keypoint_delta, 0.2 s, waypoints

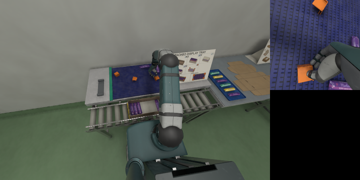R 213 711 662, 54 80 -27, -71 60 36, 17, tips 15 31 124, 21 63 125, 5 63 125. Base. Head -7 56. Camera 1610, 0 83 56, 100 0 0

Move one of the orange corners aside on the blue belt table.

R500511500503498499497503502t500500500i500500500m500499500 B500500500
